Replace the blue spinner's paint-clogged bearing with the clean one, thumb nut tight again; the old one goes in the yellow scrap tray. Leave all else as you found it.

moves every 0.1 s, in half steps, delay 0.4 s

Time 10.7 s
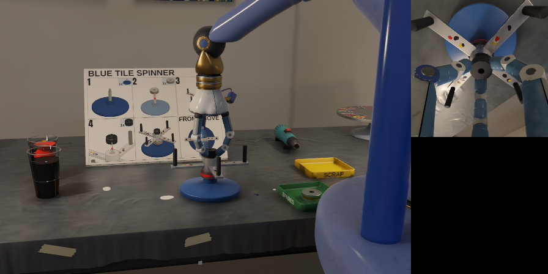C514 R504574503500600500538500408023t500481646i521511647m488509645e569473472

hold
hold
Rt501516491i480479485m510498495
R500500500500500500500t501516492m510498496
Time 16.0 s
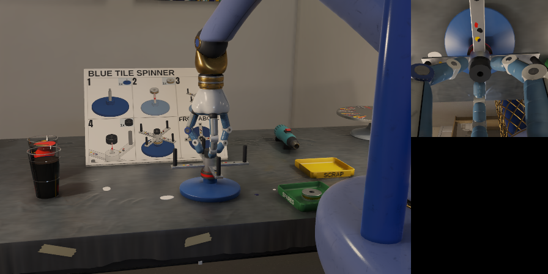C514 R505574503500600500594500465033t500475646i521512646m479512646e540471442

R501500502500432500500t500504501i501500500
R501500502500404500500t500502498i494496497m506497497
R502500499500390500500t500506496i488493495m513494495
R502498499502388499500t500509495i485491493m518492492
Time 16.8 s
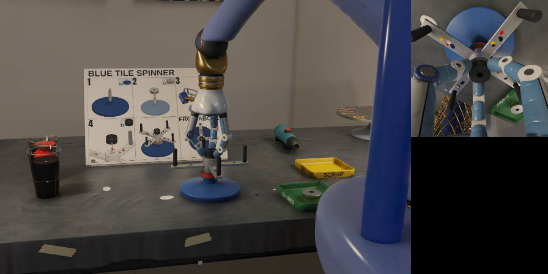C514 R505574503500600501591500540025t500480646i518510646m481510646e544469445

R501498502500388500500i486495494
R501498502500388500500
R501498502500388500500
R499498503499386498500
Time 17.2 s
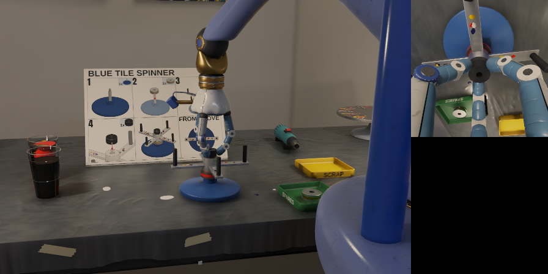C514 R505574503500600500523500597025t500480646i517509646m481509646e550467451

R500498504500386500500
R500498504500388500500
R499498503502388499500
R499498503502386499500t500511495i485496493m516495493
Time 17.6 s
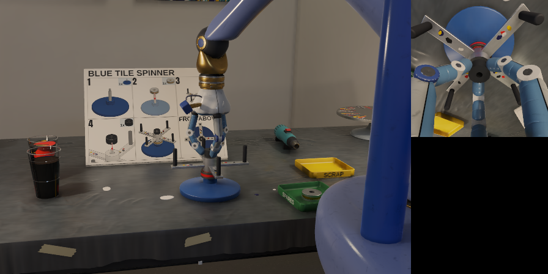C514 R505574503499600500454500589025t500480646i517509646m481509646e554467454

R499498503500386500500
R499498503499388498500
R499498503501388497500
R498498501502388499500
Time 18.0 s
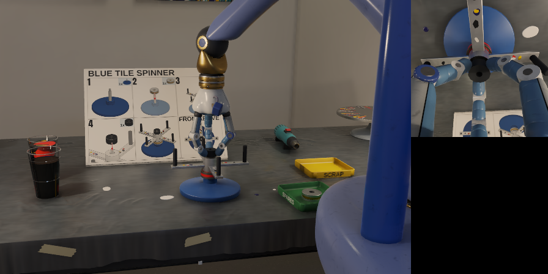C514 R505574503500600500404500528025t500480646i518508647m482509646e558467459

R498498501500386500500
R498498501500386500500
R498498501500388500500
R498498501502388499500e514508517
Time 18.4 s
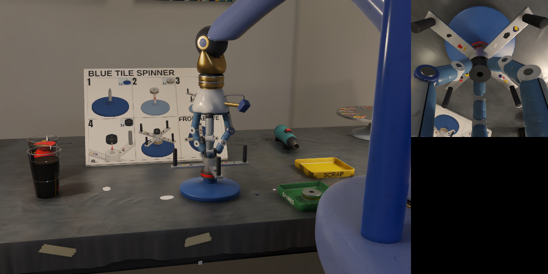C514 R505574503501600499420500440025t500481646i518509647m482510646e564469465

R498498501501386497500
R499498498499394498500
R500498500500432500500
Rt500509496i484496493m515493493
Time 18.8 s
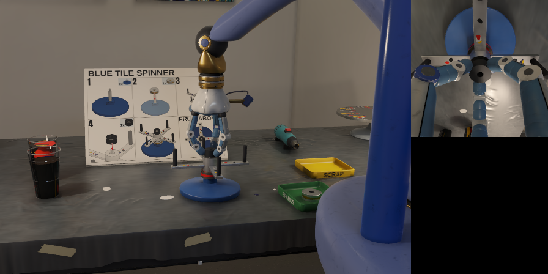C514 R505573504501600500488500401025t500481646i518510647m482511647e568471470

Rt500507497i486497494m513494494
R500498500500500500500t500505498i488498496m511495496
hold
Rm512495495
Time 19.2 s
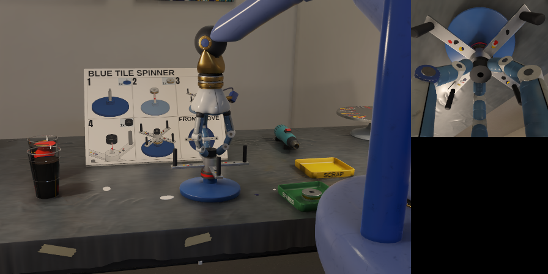C514 R505573504501600500538500407025t500481646i518510647m482511647e570472472

Ri488497495
hold
Rt500503499i494498498m506497498
R499498498500502500500t500501500i500500501m500500501
R499498498500506500500t500499500i501501500m499501500
R500498500500512500500t500498500i501501500m499501500
R500500500501536502500t500498499i501502499m498501499
R500500500501576502500t500497499i502502499m497501499
R500500500500604500500t500497500i503502500m497502500
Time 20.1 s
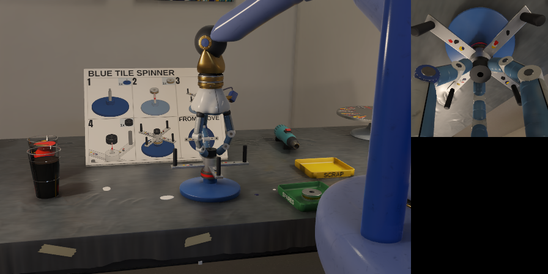C514 R505573504501600500537500407027t500480647i519511648m480511648e570472472

R500498500498614501500t500497501
R500498500499614503500t500498501i501500500m499501500
R502500499501614502500
R500500500500616500500t500499500
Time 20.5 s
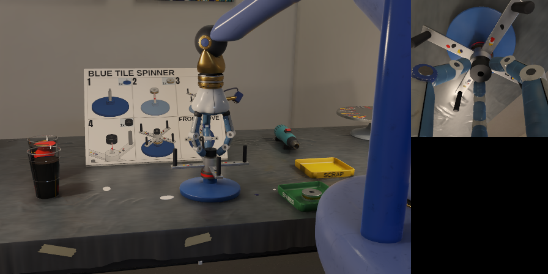C514 R505573504501600500510500401031t500478646i520512647m479512647e568471471

R500500500500616500500t500499500
R500500500500614500500
R502498499499614503500
R500498500499616503500
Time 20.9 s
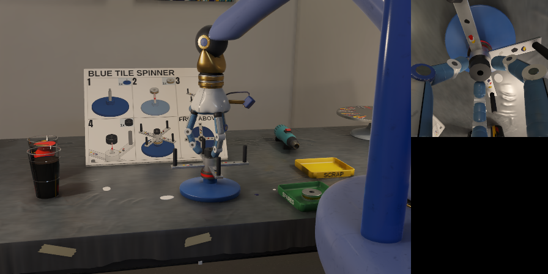C514 R505573503500600500427500432036t500475647i522513647m477513647e563469465

R500498500500616500500
R500500500500614500500
R500500500501614502500
R502500499499614503500
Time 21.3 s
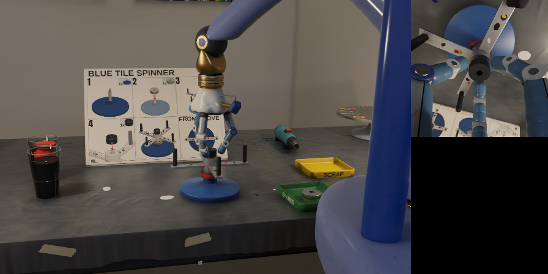C514 R505573504499600499400500509037t500474647i522513647m477514647e559467460

R499500498498616501500e474500471
R500500500500616500500
R500500500500614500500
R502500499501614502500
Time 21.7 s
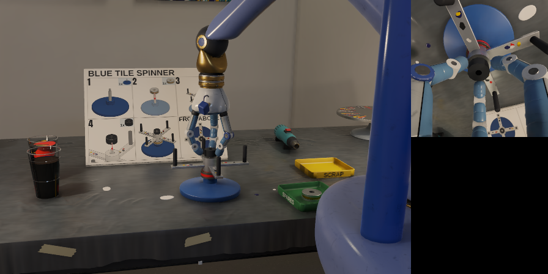C514 R505573504499600500439500579037t500474647i522513647m477514647e555467456

R502500499501614502500
R499500498500614500500
R500500500498614501500
R500498500500614500500
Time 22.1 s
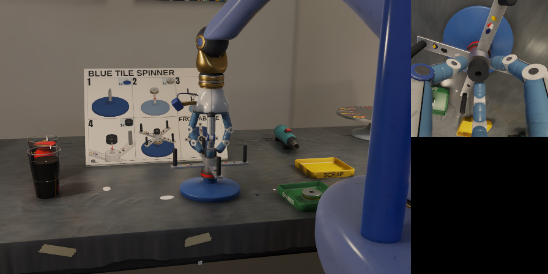C514 R505573504499600500518500598037t500474647i522513647m477514647e550467450

R502498499500616500500
R499500498500616500500
R500502500500616500500
R500500500501590502500
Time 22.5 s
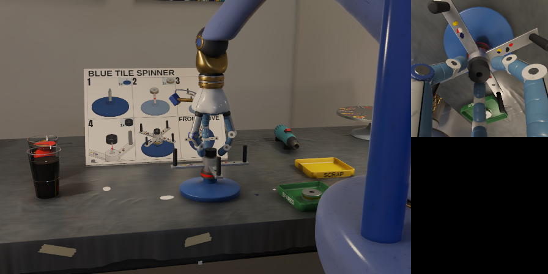C514 R505573504499600500584500554037t500474647i522513647m477514647e545468446

R500500500501546502500
hold
hold
hold
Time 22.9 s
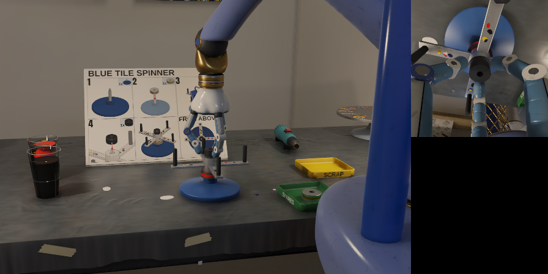C514 R505574504500600500597500475037t500474647i522513647m477514647e541471442

Rt500505500i495497500m505497500
R500498500500498500500
Rt500505500i495497500m505497500
R500500500500498500500t500505500i495497500m505497500
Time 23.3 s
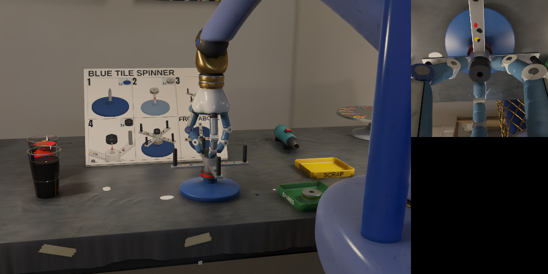C514 R505574504500600501593500463037t500474647i522513647m477514647e540471441

Rt500505500i499500499m501499499
R500500500500494500500t500502499i495497498m504497498
R500500500499480498500t500506497i490494495m510494495
R502500499499462498500t500509495i485491493m515492493
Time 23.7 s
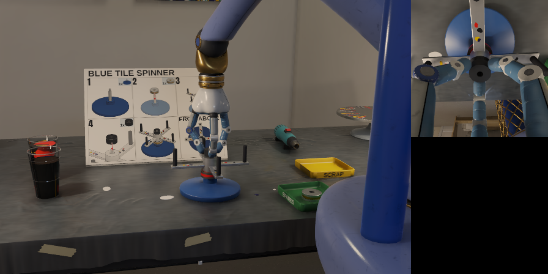C514 R505573504500600501594500465027t500480647i518511647m481511647e540471442

R500500500500432500500t500511495i485491492m516492492
R500498500500404500500t500510495
R500498500502390499500
R500498500502388499500m515493493
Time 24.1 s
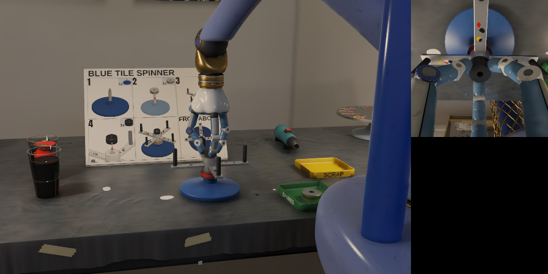C514 R505574504500600500597500474025t500481647i517510647m481510647e541471442

R500498500500388500500
R501498502500388500500
R501498502500386500500
R501498502500388500500e519498519
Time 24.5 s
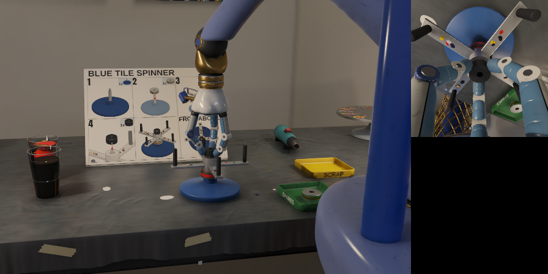C514 R505574503500600501591499541024t500481646i517510647m482510647e544469445

R501498502499388498500
R501498502499388498500i487491493m516495493
R501498502500386500500
R499498503500386500500
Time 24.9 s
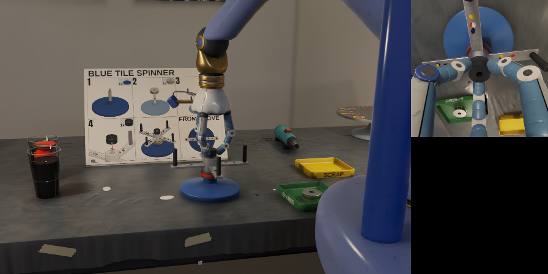C514 R505573503499600500523500597024t500480646i517510646m481509647e550467451

R499498503500386500500
R499498503500388500500
R499498503502388499500
R499498503502388499500
